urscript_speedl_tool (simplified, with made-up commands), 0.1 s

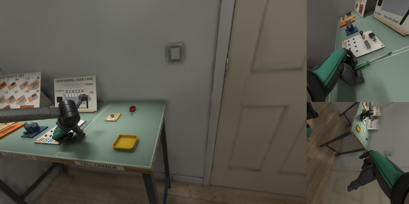R 352 155 100, 19 90 39, -89 -1 46, 72, tips 15 -12 123, 15 105 124, 6 44 74, -10 40 66, -21 39 60. L -404 353 438, 1 95 31, 99 3 -13, 17, tips 17 -25 106, 17 -70 108, 6 -43 75, -10 -40 66, -22 -39 60. Base. Head 27 13. Camera 1213, -5 44 90, 99 12 0

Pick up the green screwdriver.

right: speedl(in_tool([0.000, 0.000, 0.000, 0.00, 0.00, 0.00]), a=5)
right: rq_move(63)
right: set_thumb([0.000, 0.000, 0.000])
right: set_index([0.000, 0.000, 0.000])
right: set_middle([0.000, 0.000, 0.000])
right: set_ring([0.000, 0.000, 0.000])
right: set_little([0.000, 0.000, 0.000])
left: speedl(in_tool([0.015, -0.001, -0.049, 0.00, 0.00, 0.00]), a=5)
left: rq_move(229)
left: set_thumb([0.000, 0.000, 0.000])
left: set_index([0.000, 0.011, 0.002])
left: set_middle([0.000, 0.000, 0.000])
left: set_ring([0.000, 0.000, 0.000])
left: set_little([0.000, 0.000, 0.000])
set_base([0.000, 0.000, 0.00])
set_head([0.00, 0.00])
